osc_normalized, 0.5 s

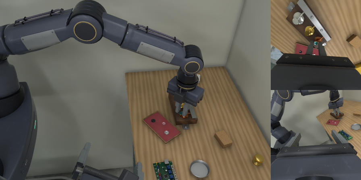R 423 -194 240, 13 93 -34, 89 -26 -38, 110. L 668 98 49, 0 0 -100, 71 -71 0, 17. Camera 437 -515 744, 8 72 -68, 99 -11 0

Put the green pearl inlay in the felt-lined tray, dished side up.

[0.000, 0.000, 0.000, 0.000, 0.000, 0.000, -1.00, 0.004, 0.003, -0.018, 0.000, 0.000, 0.000, 0.69]
